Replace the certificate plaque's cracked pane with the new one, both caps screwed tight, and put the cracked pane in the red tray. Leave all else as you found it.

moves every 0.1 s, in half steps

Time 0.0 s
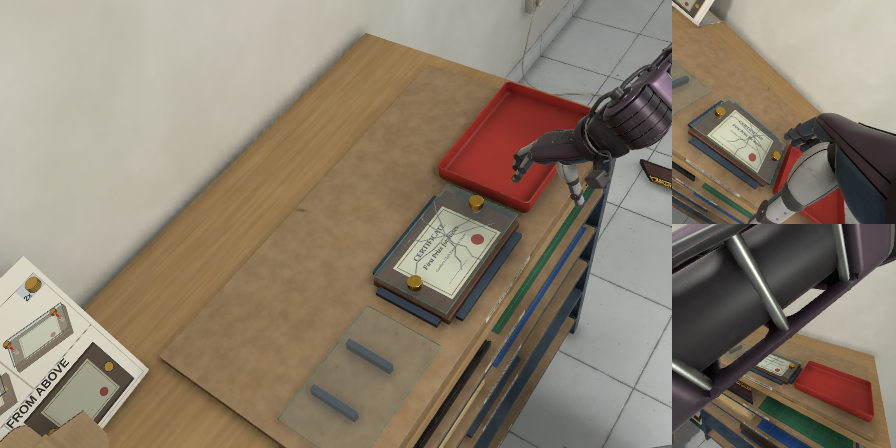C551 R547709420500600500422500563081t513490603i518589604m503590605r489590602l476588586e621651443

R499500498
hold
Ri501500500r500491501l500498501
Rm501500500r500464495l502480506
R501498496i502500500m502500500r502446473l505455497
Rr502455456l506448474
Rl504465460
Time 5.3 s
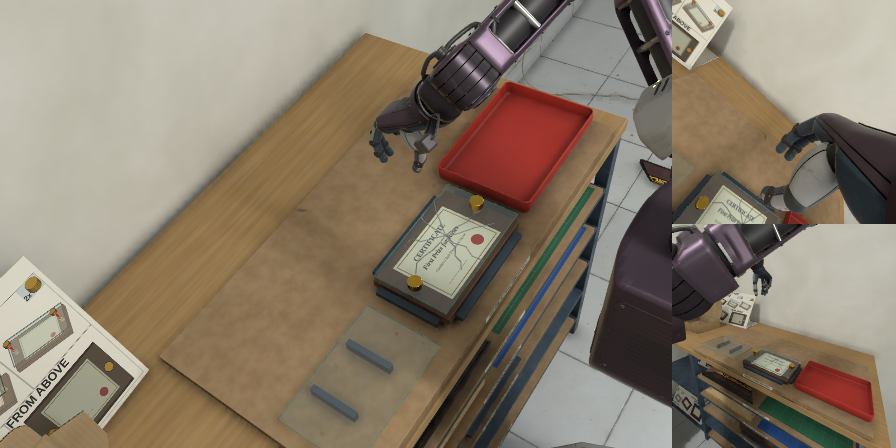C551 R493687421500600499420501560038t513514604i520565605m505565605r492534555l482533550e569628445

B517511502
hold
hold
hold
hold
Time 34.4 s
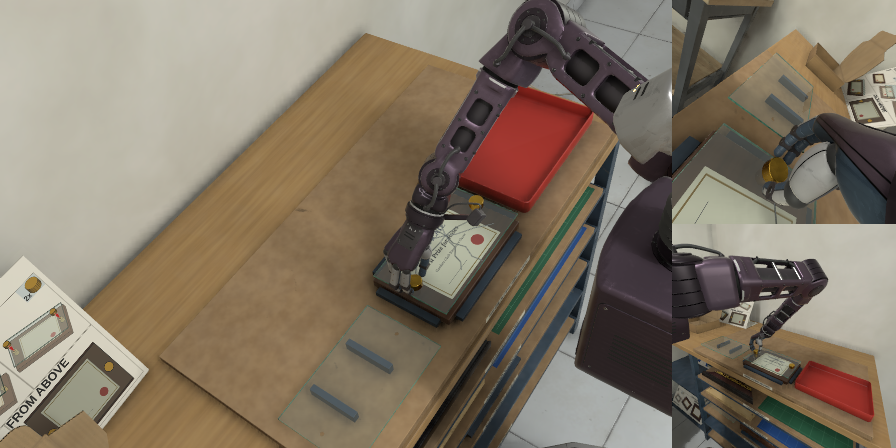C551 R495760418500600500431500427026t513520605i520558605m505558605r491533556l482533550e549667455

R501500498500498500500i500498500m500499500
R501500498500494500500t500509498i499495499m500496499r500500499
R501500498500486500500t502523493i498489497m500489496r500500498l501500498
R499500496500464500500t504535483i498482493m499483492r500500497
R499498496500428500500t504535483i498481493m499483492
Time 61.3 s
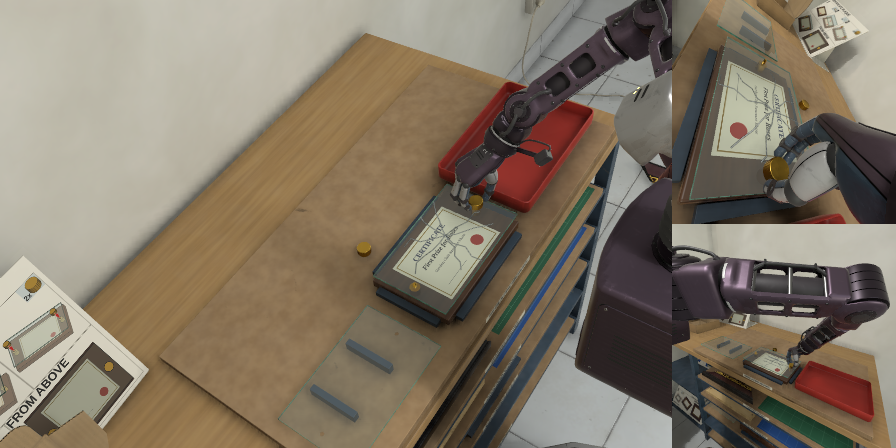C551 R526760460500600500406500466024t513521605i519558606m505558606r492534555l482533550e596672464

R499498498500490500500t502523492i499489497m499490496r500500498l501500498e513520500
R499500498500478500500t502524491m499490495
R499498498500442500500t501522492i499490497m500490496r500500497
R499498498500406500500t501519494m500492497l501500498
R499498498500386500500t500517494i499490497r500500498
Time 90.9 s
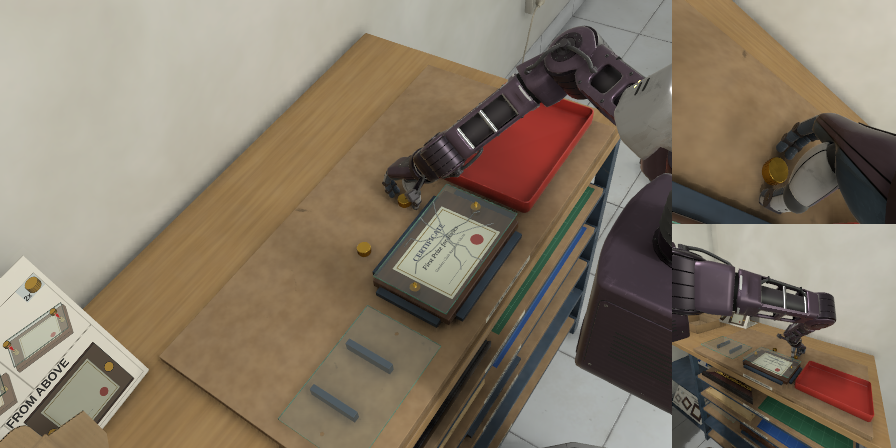C551 R493770474500600500431500572043t512511605i520567605m506567605r492534555l482533550e565687461

R501458496
R501432496500502500500
R502418492500506500500
R509418478501524498500
R518430461501548498500
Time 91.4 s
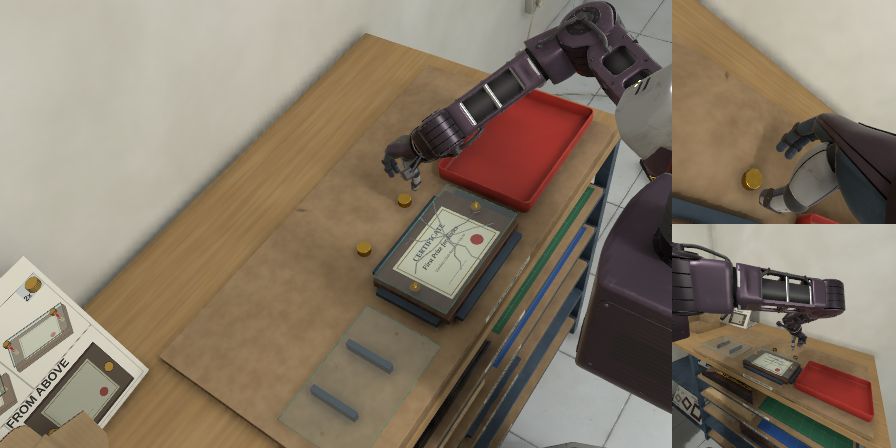C551 R494752471500600500440500580043t512511605i520567605m506567605r492534555l482533550e568678463

R525446449498568499500e476470497
R528460439498580499500
R529470436498586499500
R531474436496590499500e406406458
R529480444491592504500e419404455
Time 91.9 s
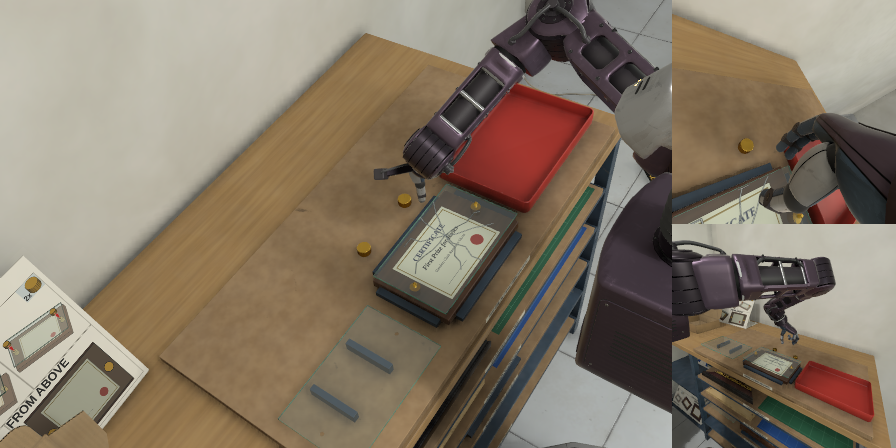C551 R501744458498600498499502600043t512511605i520567605m506567605r492534556l482533550e556666458

R527488452483594509500e445434461
R526498455475596514500e465448469
R524502459472598517500e485462481
R521504458475596520500e506488500
R517506457477598522500e528512519
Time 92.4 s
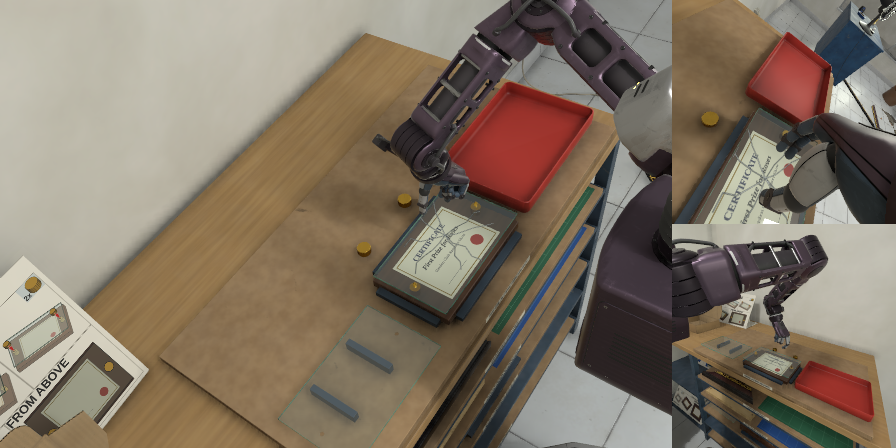C551 R507743446476596488576527559043t512511605i520567605m506567605r492534556l482533550e549654452

R514510458481598528500e538524526
R513514464488598534500e544528528
R508518465496598536500e541532524
R503518468502598536500e539546524
R500518471502588534500e532548520
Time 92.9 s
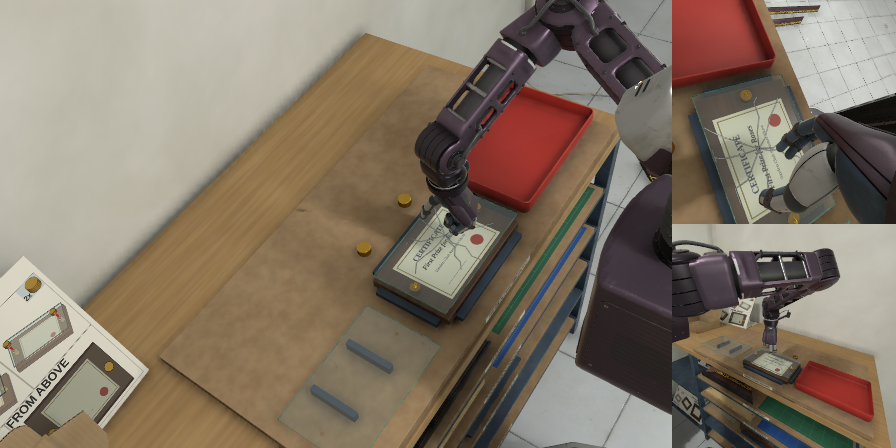C551 R508746439449585512585552490043t512511605i520567605m506567605r492534556l482533550e559662459

R501516475504578530500
R500512479501560523500
R501508484501542517500
R498504491500522508500
R499500496
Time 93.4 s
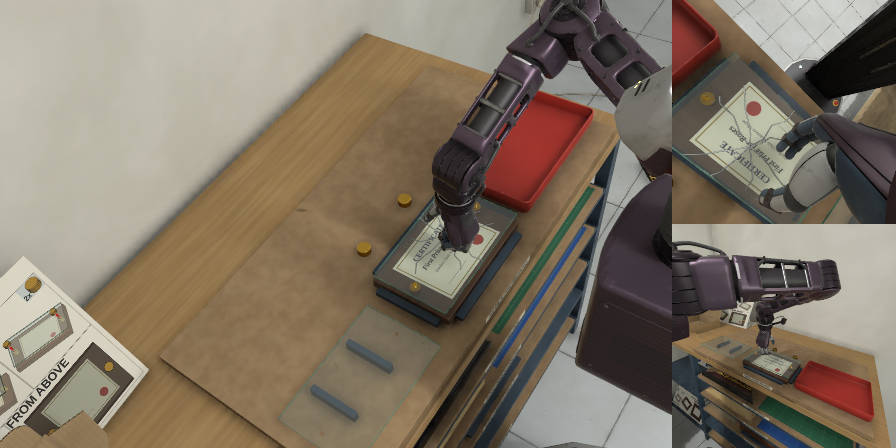C551 R508749436446575539560567456043t512511605i520567605m506567605r492534556l482533550e561668460

hold
hold
B497498500
B486494500
B472487500
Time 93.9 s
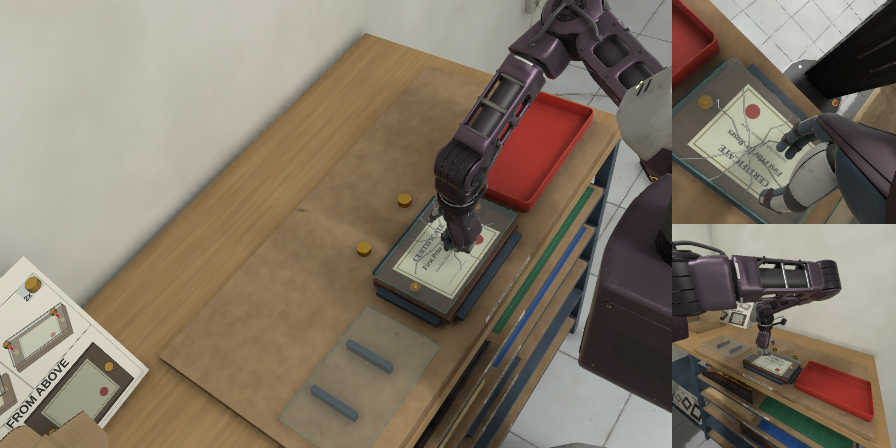C551 R510749435447575539561566456043t512511605i520567605m506567605r492534556l482533550e563667460

B461482500
R512496495501500502500 B458480500
B463483501
B476488501
hold
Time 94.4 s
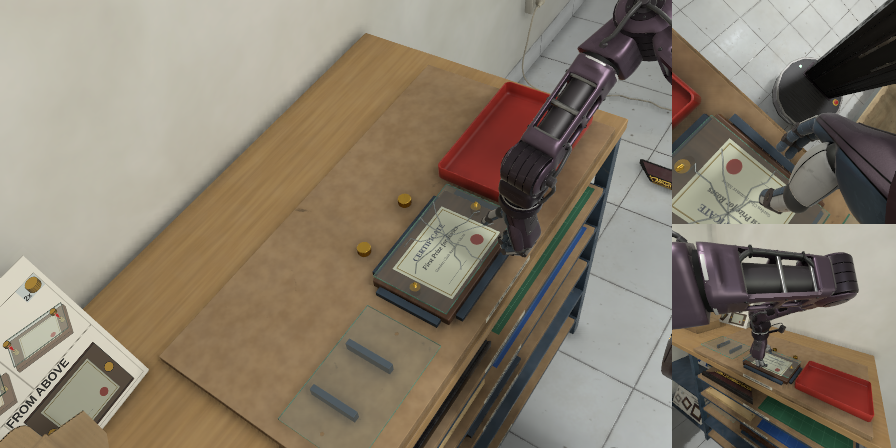C551 R532748431445574539559567456043t512511605i520567605m506567605r492534556l482533550e583668456

hold
hold
hold
hold
hold
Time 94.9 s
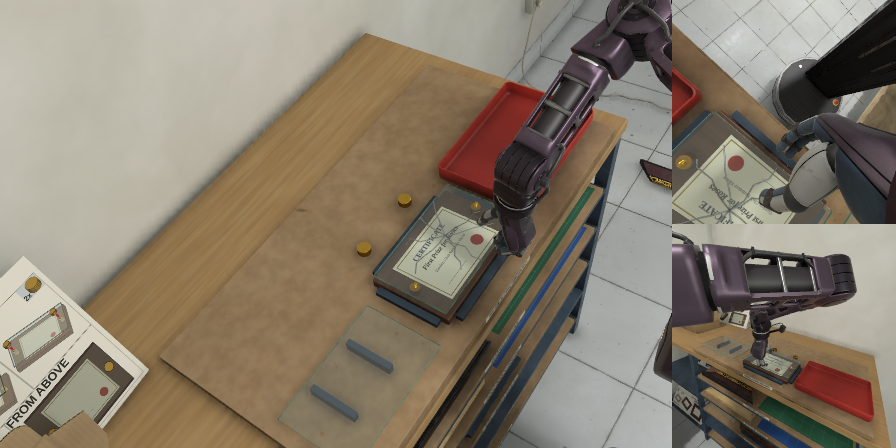C551 R530749431446574539560567456043t512511605i520567605m506567605r492534556l482533550e583668456

hold
hold
hold
hold
R501514496508500509500
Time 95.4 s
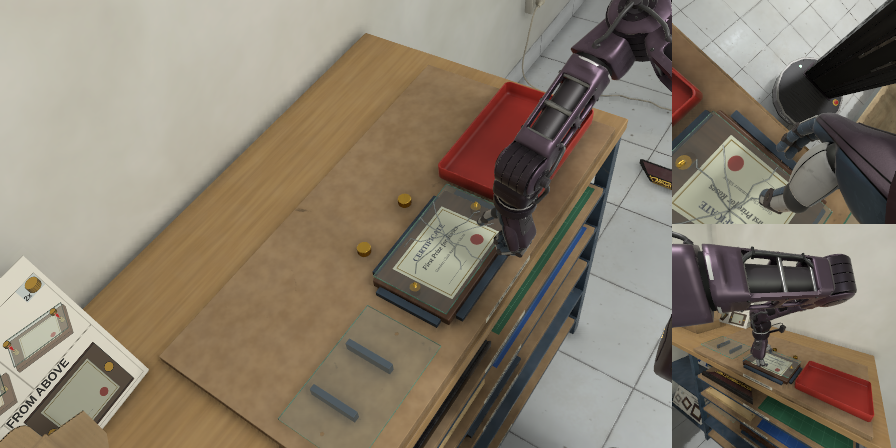C551 R530749431446574539560567456043t512511605i520567605m506567605r492534556l482533550e583668456

R502532494515500519500
R503546490521500529500
R503550490524500532500
R502544492521500529500e515580500
R502532494516500523500e515566498
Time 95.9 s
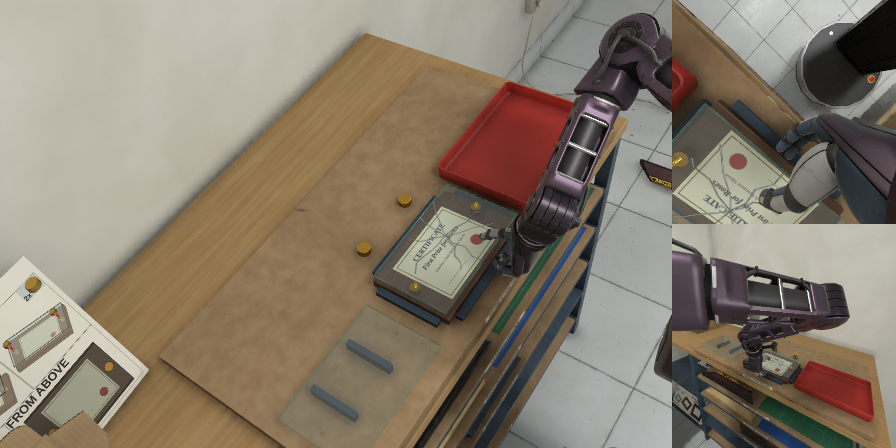C551 R530759430431551551542586470043t512511605i520567605m506567605r492534556l482533550e583681456

R501518496511500514500
R501506496505500506500
hold
hold
hold
R493500504
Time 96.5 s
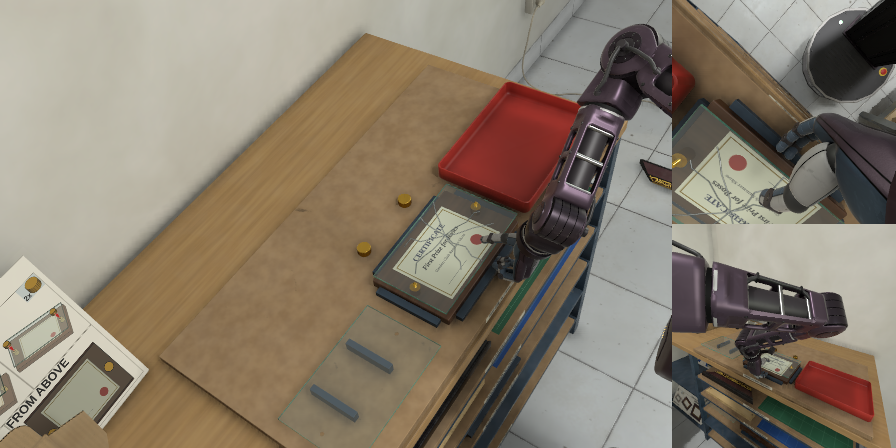C551 R530761430429547552538588472043t512511605i520567605m506567605r492534556l482533550e584685456

R483500509501500502500
R477500514
R479500515503500503500
R482496511503500503500
R482494511505500506500m500501501
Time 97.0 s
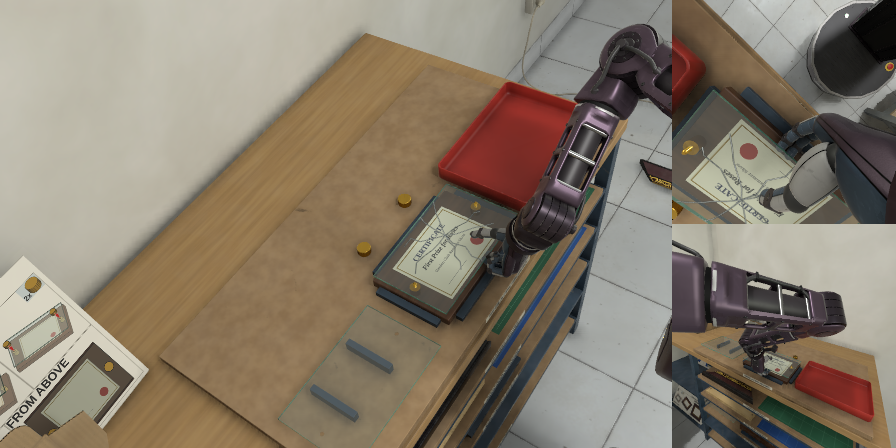C551 R526760433428545553536589474043t512511605i520567605m506567604r492534556l482533550e584685456

R482492511506500508500m500502501
R481492515509500511500
R478494517511500514500m499497501
R485494508509500511500m500499500e496502499
hold
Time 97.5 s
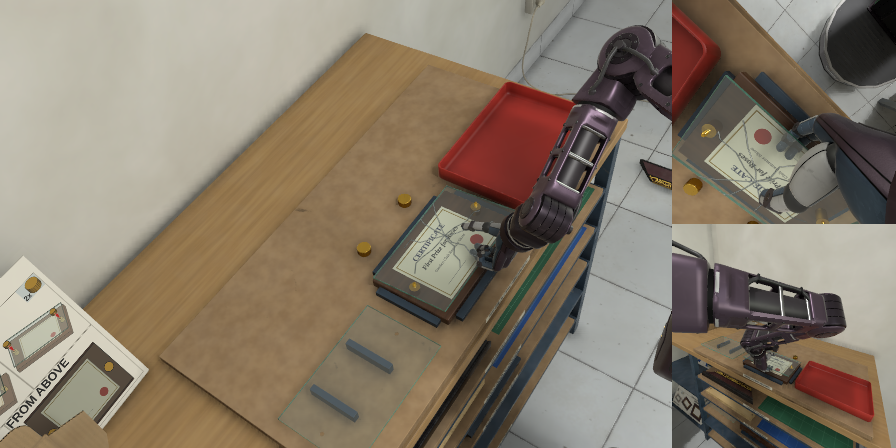C551 R522758437424535555528594479043t512511605i520567605m505567606r492534555l482533550e584686456

R499494496
Ri499499500
Rm500499500
hold
Rt502515500
Rt504531496
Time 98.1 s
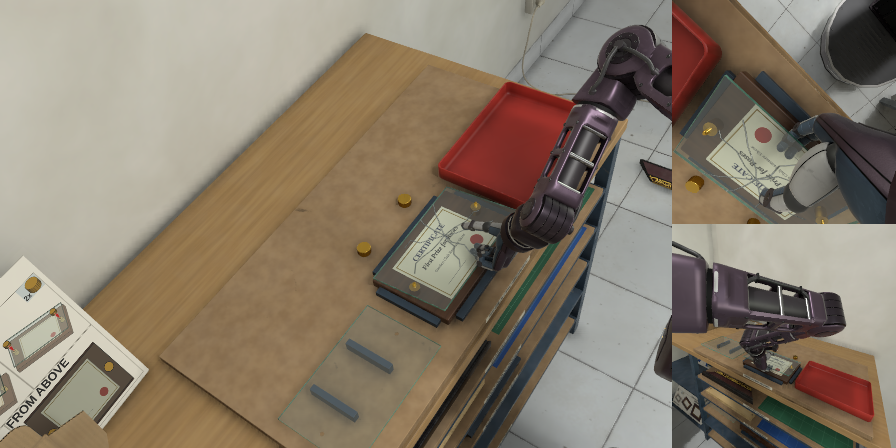C551 R522758436424534556528594480041t513513605i520567605m506567606r492534555l482533550e583685456

Rt506539488
Rt507540479
Rt505528481
hold
R501500498t502510490
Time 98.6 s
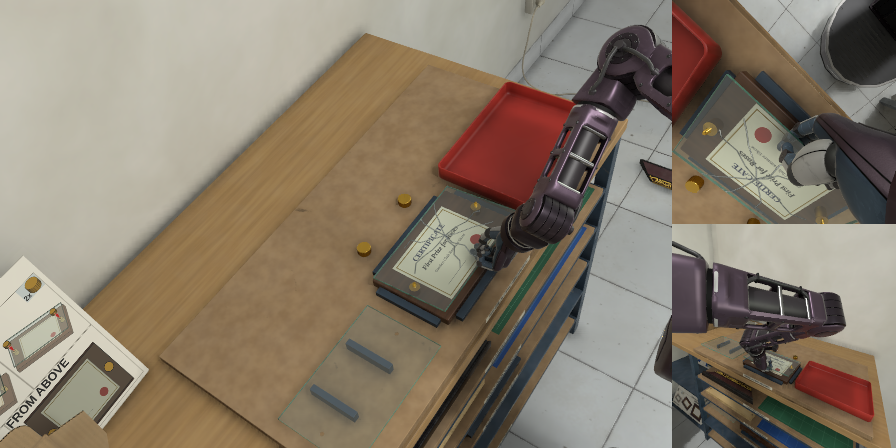C551 R522758436424534556528594480000t520559589i520569605m506568606r492534555l482533550e583685456

Rt502513484
hold
Rt502511486i500495500
Rt502510489
Rt502509490
hold
R501498498500500500500
hold
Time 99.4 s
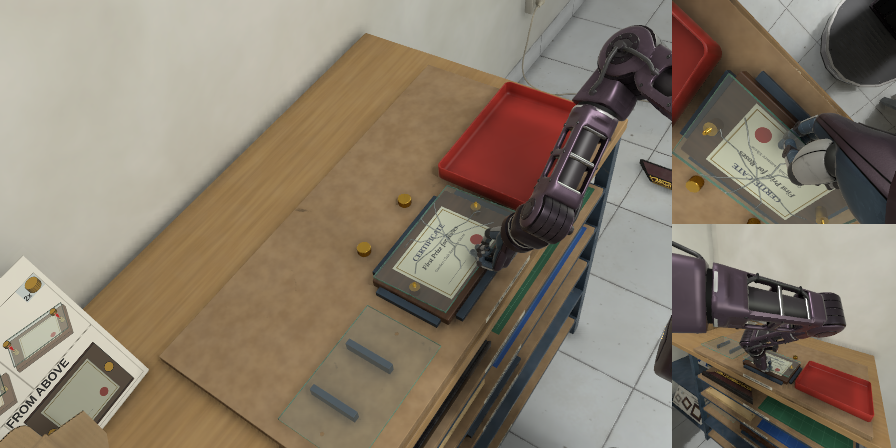C551 R522758436424534556528594480000t520562585i520571605m506570606r492534555l482533550e583685456

R501496498501498502500
R501492496503496503500
R503486497503496505500
R501484496505496506500
R501480496505496506500
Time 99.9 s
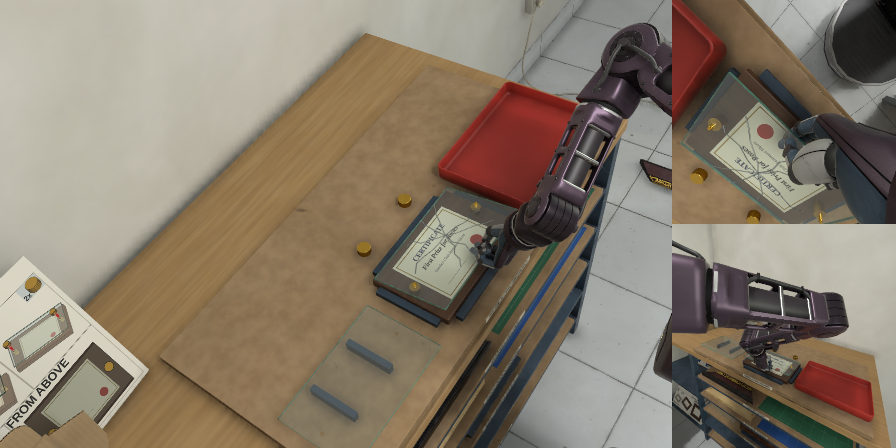C551 R522756436422531554525595482000t520563585i520572605m506572606r492534555l482533550e585685456

R503478497
R502470499
R501464498
R501460498e505472504
R501460498e505470504
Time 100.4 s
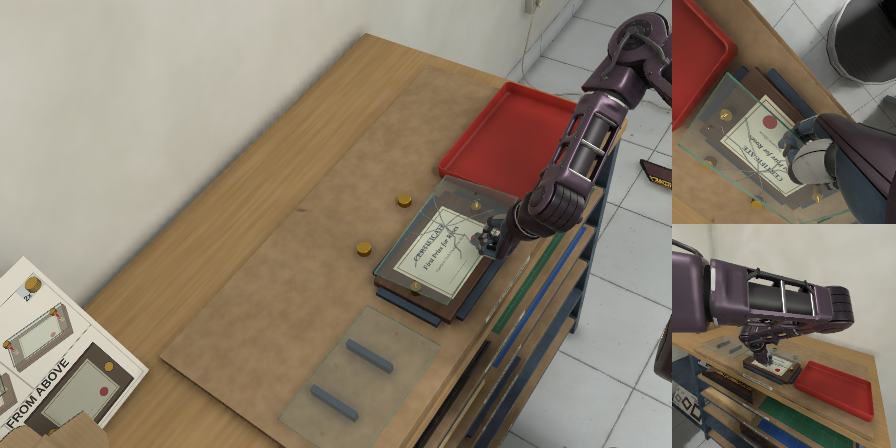C551 R522748436421529554524596484000t520563584i520572605m506573606r492534555l482533550e587681457

R499470496
R499484496500500500500
hold
hold
hold
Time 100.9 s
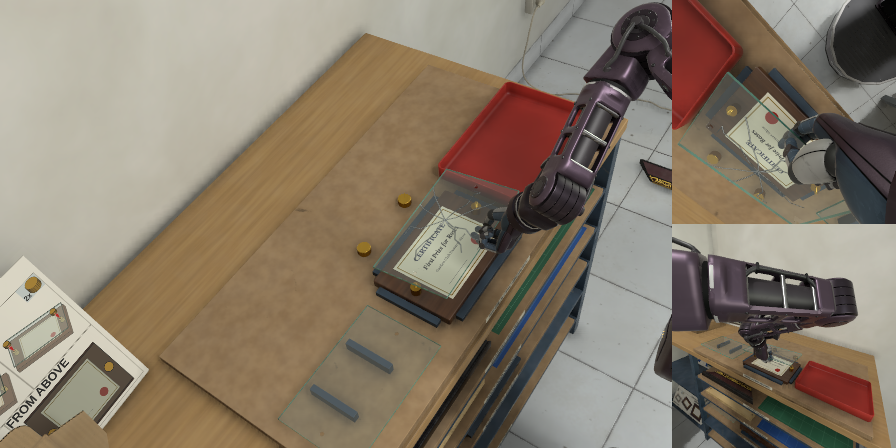C551 R522744436421530554524596483000t520563584i520572605m506573606r492534555l482533550e587678458

R511498514
R521498533500500500500
R536498556498500499500e583502514
R545498574496500499500e609510511
R554498587494500498500e620506504
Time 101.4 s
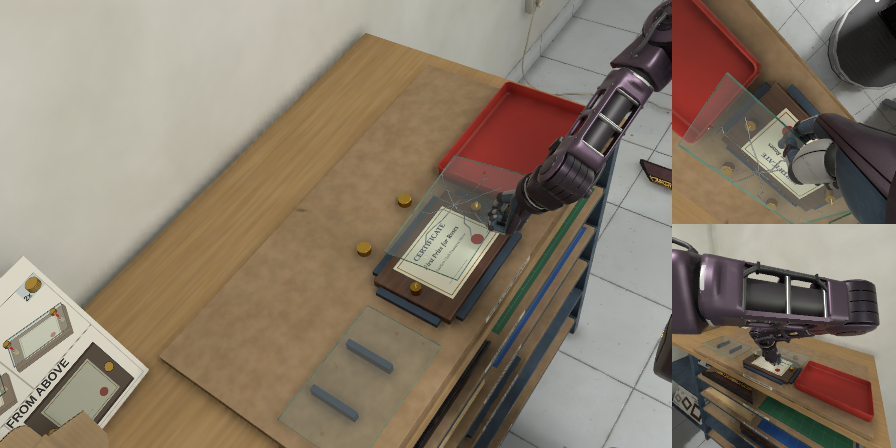C551 R528744447421531553525595482000t520563584i520572605m506573606r492534555l482533550e602678460

R558498594496502499500e609492497
R559498597496502499500e601488490
R557498596496502499500e594498484
R558498594496500499500
R559498597496500499500
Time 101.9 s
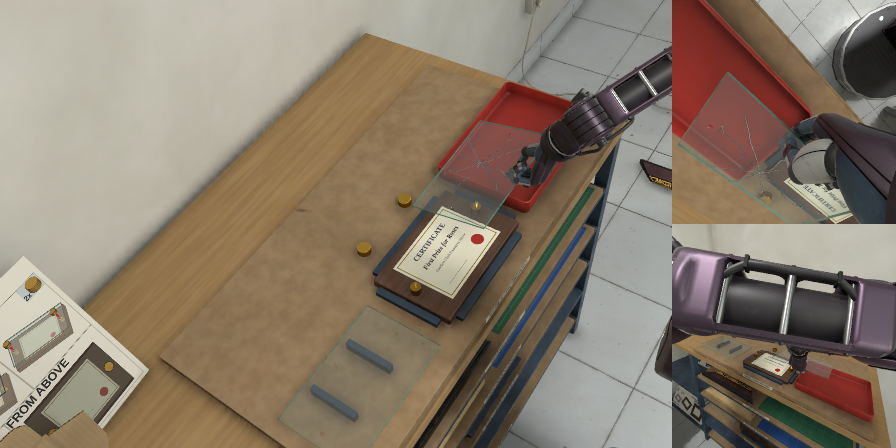C551 R541745469422534553526594478000t520563584i520572605m506573606r492534555l482533550e627677458

R559496599496502499500
R557498596497502497500
R552498586497500497500
R546498576497500497500
R534496556
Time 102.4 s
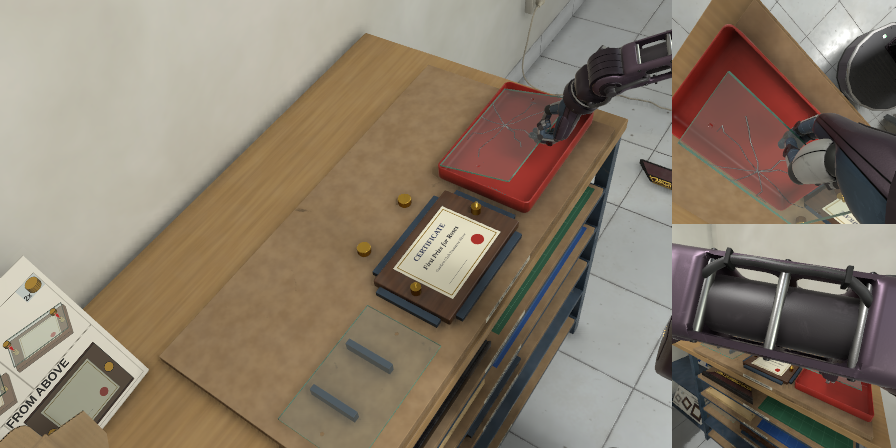C551 R557745496423539551528592473000t520563584i520572605m506573606r492534555l482533550e637677454

R522498538
R511498518500500500500
hold
hold
hold
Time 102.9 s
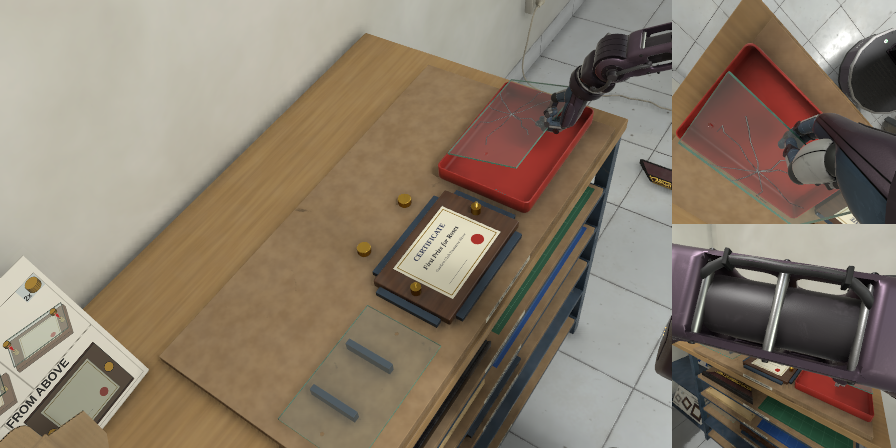C551 R560745501424539551529592473000t520563584i520572605m506573606r492534555l482533550e637677454

hold
R496506499495500494500
R495514503491498487500
R494522507490498485500
R496524507491498487500e464496515
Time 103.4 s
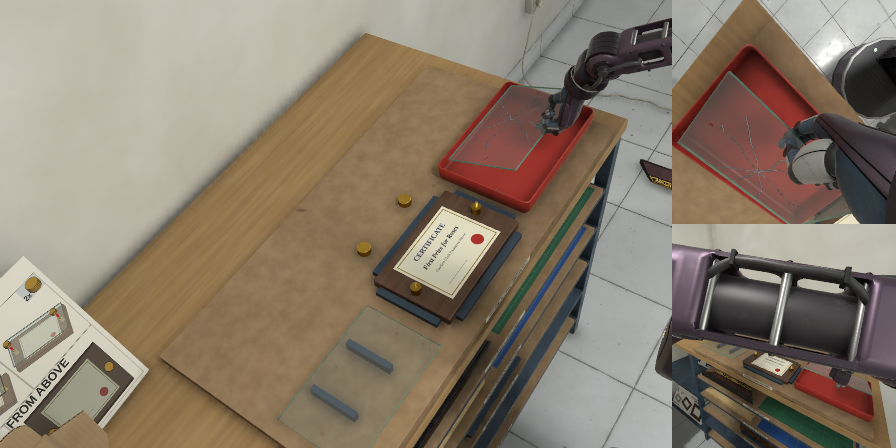C551 R560748502426547548535588469000t520563584i520572605m506573606r492534555l482533550e633677456

R497524503494498492500
R498522501
R498524499
R496520499500500500500
R497512497
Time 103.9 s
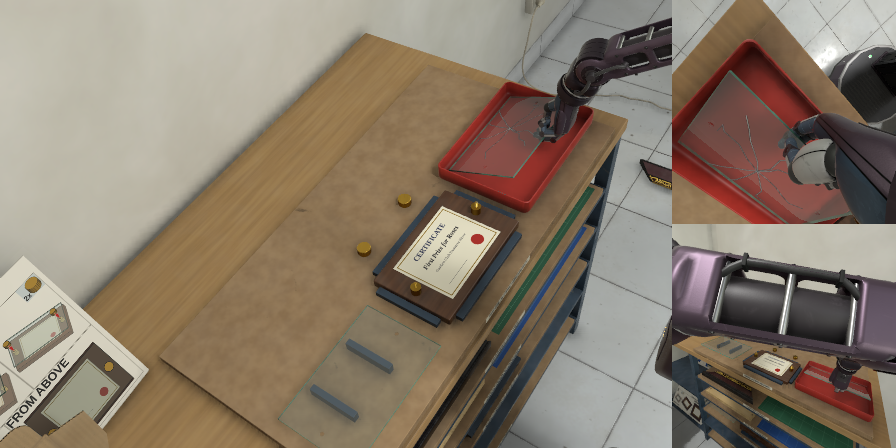C551 R559754503428551546539586466000t520563584i520572605m506573606r492534555l482533550e627677458

hold
R501498496
hold
hold
Rt496483514i500508500m500507500
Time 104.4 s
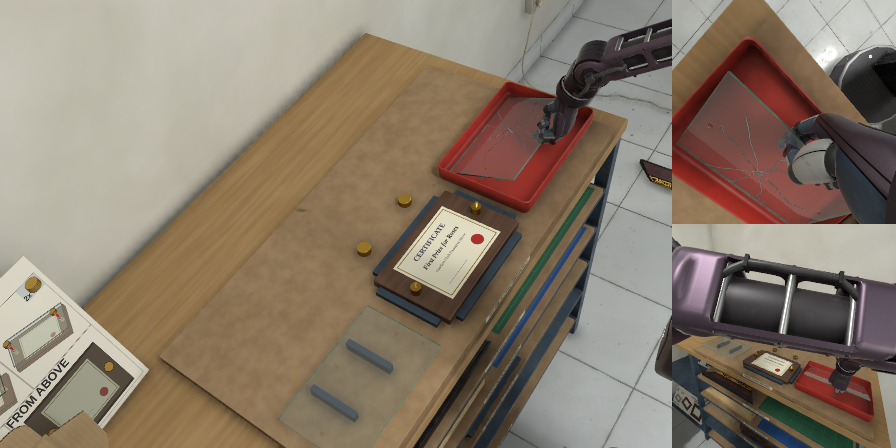C551 R559755503428551546539586466000t520563585i520572605m506573606r492534555l482533550e627677458

Rt493468518i501511500m501511500
Rt494466517i501513499m501514499
Rt494464511i501511498m500504500
Rt495470504i500504499m500496500
Ri499495500
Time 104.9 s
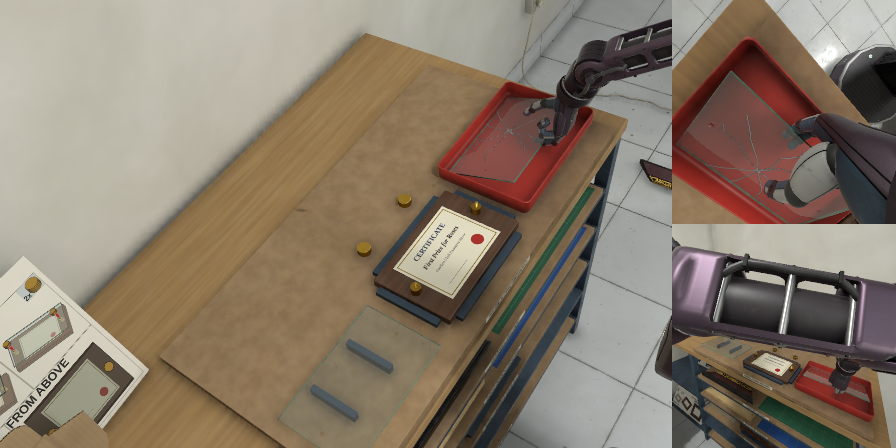C551 R559755503427551546539586466055t511517605i521588604m506581606r492534555l482533550e627677458

Rm500495500
hold
Ri500498500
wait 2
R501508496495506488500
R502516494492512477500e469508507
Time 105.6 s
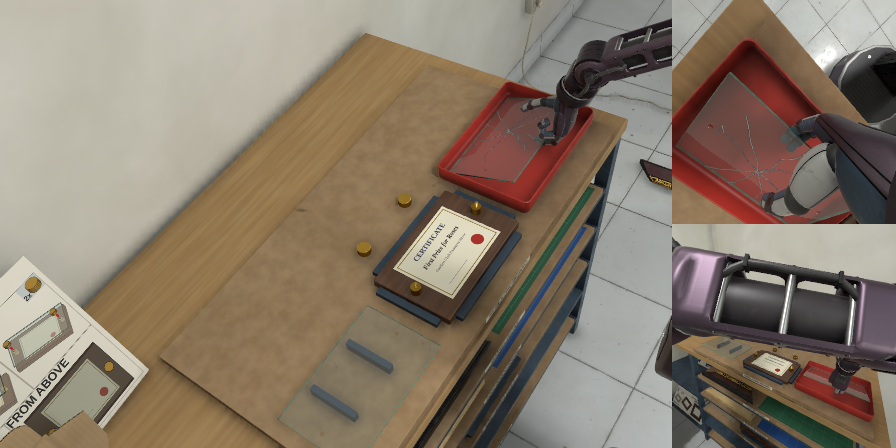C551 R559756503430554547541584465058t510509604i521582604m506578606r492534555l482533550e626677458

R500522494489514472500
R499524496486514469500
R499520498480508467500
R496518499476504468500
R496516501476500470500
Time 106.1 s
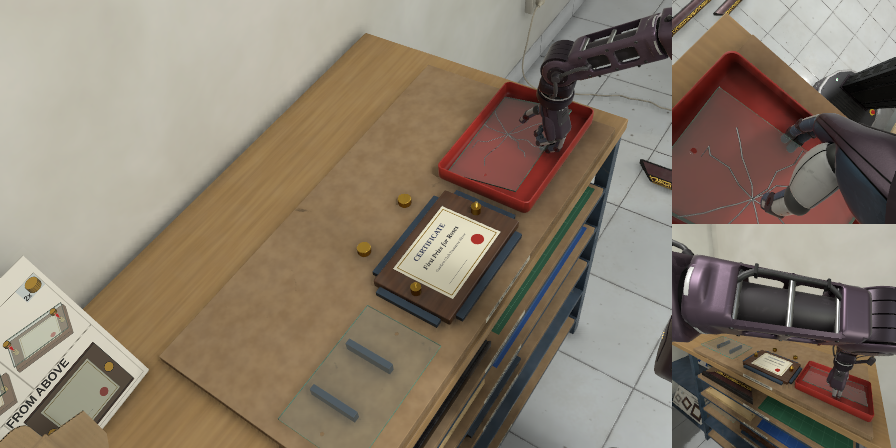C551 R560762503451576542558565450058t510509604i521582604m506578606r492534555l482533550e611680460

R496514499477500472500i500499500m500499500
R499512498478500475500m499499500
R501510496480500475500m499498500
R501508496481500478500
R504508493483500480500e428530481
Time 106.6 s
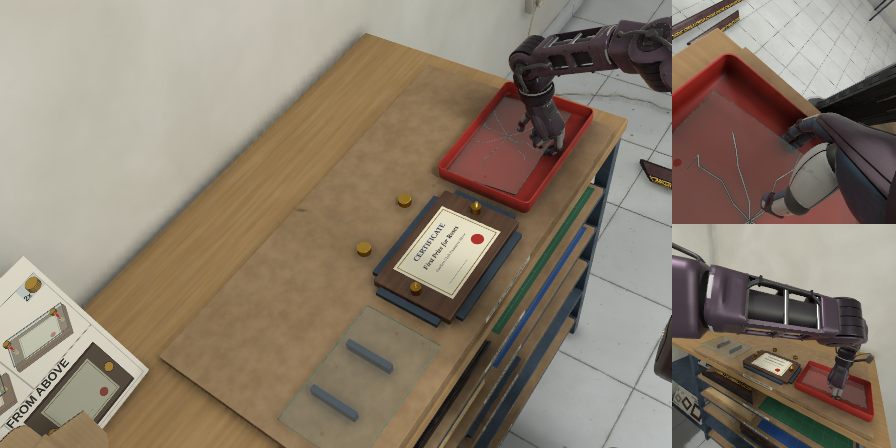C551 R560766502470592526569540440056t510509604i521580604m506576606r492534555l482533550e593687458

R510512486485502481500m501500500e433524478
R507502492489500486500m501503501e440514478
R501482498m502506501
R499462504505500504500m502509501
R504444501513500512500t500497500m499503499e568422530
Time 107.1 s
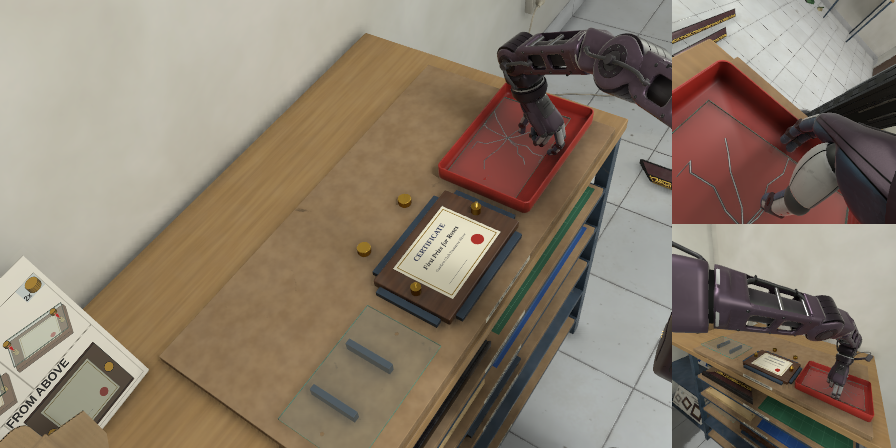C551 R561764501478596519572529437058t510509604i521580604m507580607r492534555l482533550e584686456

R502432499519500520500t499496500m497499499e596418528
R499438496517500520500t499495500e585442515
R497452495514500517500t499496500m498498499e564466508
R497476497508500509500e532486503
hold
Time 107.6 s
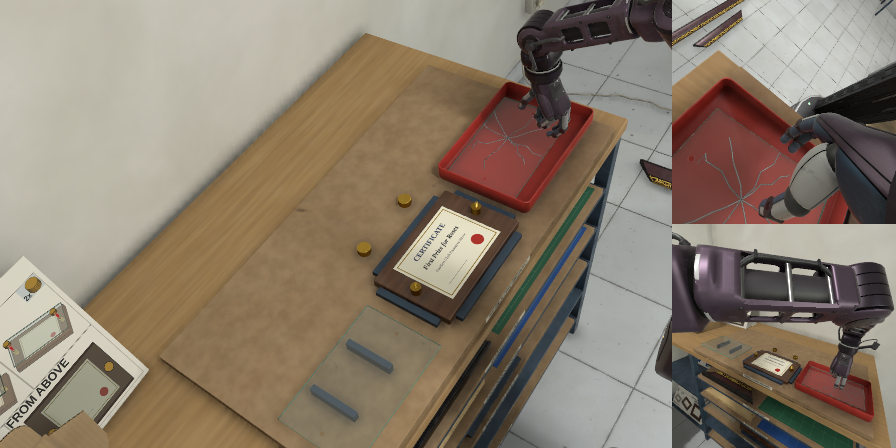C551 R561751502465588531567547442063t509504604i521580604m504578605r492534555l482533550e602672460

R499498498t500499500m499500500
hold
hold
R494498479501500502500t504504500i499490501m502488500
R483498458503498505500e525496501
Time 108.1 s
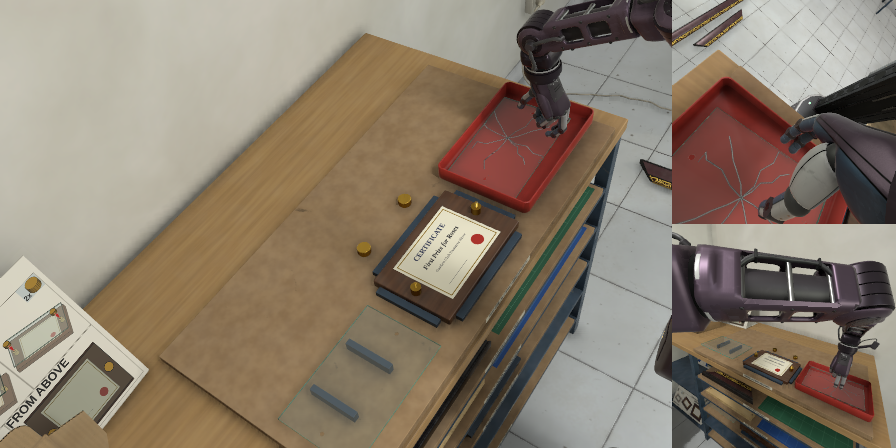C551 R560751501464588531567547442061t509504604i521579604m504576606r492534555l482533550e602671460

R471496429506498508500e537496501
R461494407507498510500t501504500i500494500e537500501
R452492388511496514500t500505500i500495500
R446494378511496514500t500501500i500499500e515504500
R444494373511496514500t501512499i500494500m500494499r500500499
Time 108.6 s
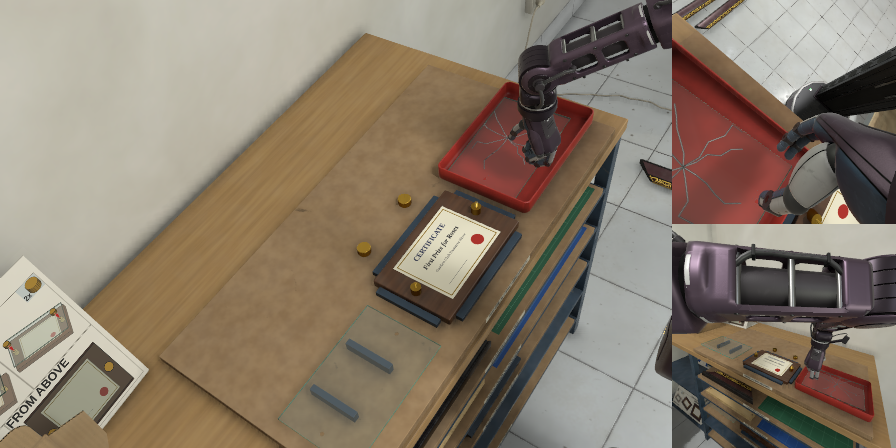C551 R549750477456582537563558448044t512510604i520568605m505566605r492534555l482533550e609671460

R444496373511496514500t500501500i500499500m500499500r500501500
R442496370511494514500t501513499i500493500m500495499r500500499l500500499
R444496371508494515500t500497500i500501500m500503500r500500501l500500501
R445498373509496513500m500503500e421502491
R442500377509498513500e405504484
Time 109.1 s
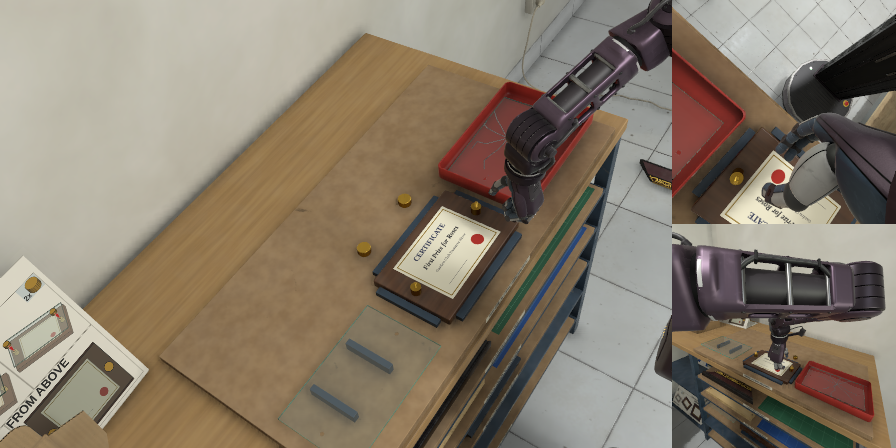C551 R535748445445572542557570457037t513515604i520565605m505565605r492534556l482533550e596671459

R442504379509498513500i500502500e393510475
R440506378509498513500e389516467
R439510382507498512500e382518453
R440514386507500510500
R440516386507500510500e384518426
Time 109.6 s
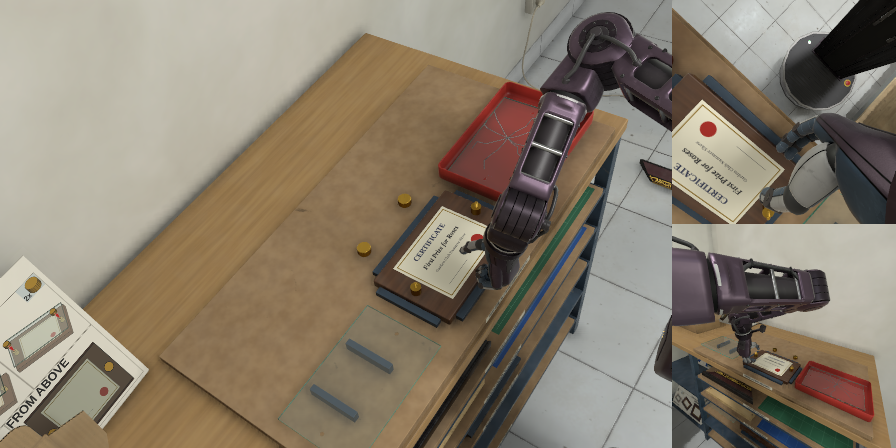C551 R519750415437562547550578464041t513513604i520566605m505566605r492534556l482533551e566675449

R440516386507500510500e388510413
R437516388507498510500e399516404
R437518388507498510500e413526399
R438518386507500512500e433554403
R441518389507500510500e454580409
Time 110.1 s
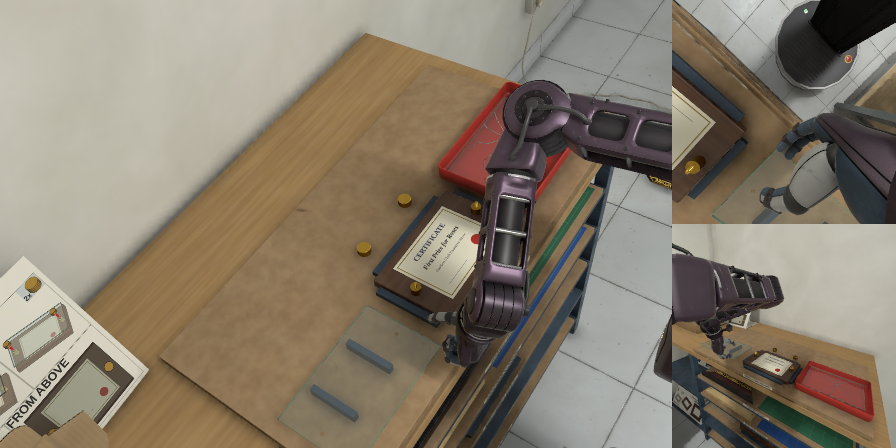C551 R502755386432552551542585469041t513513604i520567605m505566605r492534556l482533551e542682424

R446516401505500510500
R452514415506498508500
R465510435505498506500
R478506456503498505500
R488504478
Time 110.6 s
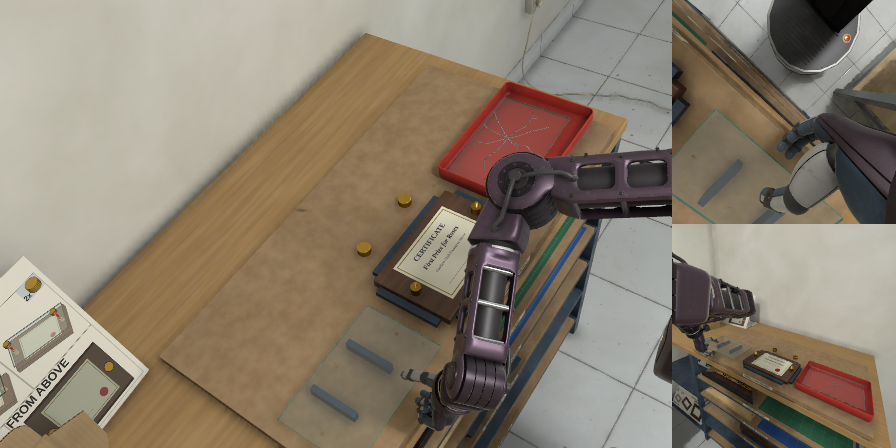C551 R491758366429546553537589473041t513513604i520567605m505566605r492534556l482533551e535693404

hold
R499500502500500500500
hold
hold
R502500499
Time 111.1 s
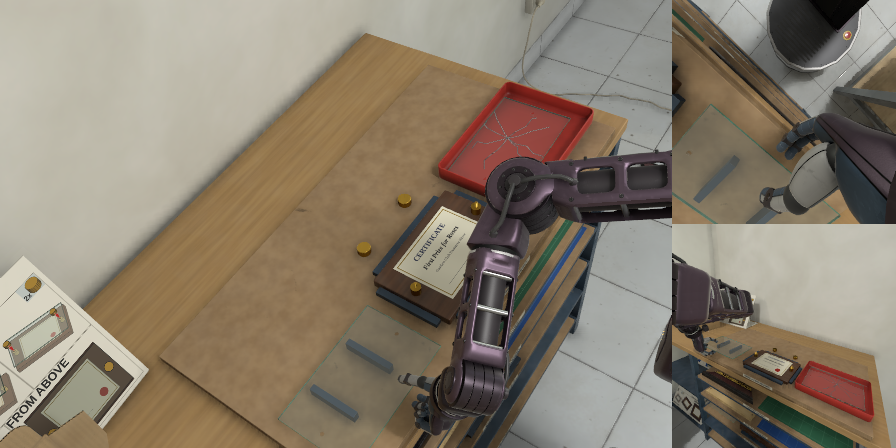C551 R491758366428546553537589473041t513513604i520567605m505566605r492534556l482533551e535693403

R502502499
R500514500501500502500
R498526501
R498530501503502503500e506528493
R498528501e508532494
